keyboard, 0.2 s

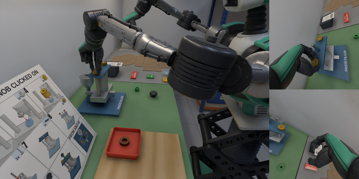R -34 151 868, -1 100 0, -96 -1 27, 42, tips 15 18 124, 24 76 126, 6 75 125, -10 40 66, -21 39 60. L -147 229 611, -1 100 0, 48 1 -87, 22, tips 16 -29 124, 24 -65 124, 6 -66 125, -10 -41 57, -22 -42 51. Base. Camera 422, 1 46 89, 100 -2 0

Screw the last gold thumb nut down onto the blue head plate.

L> r1 q1 x13 thumb 1 21 7 index 0 -8 2 middle 0 -11 4 ring 1 0 1 little 0 1 0
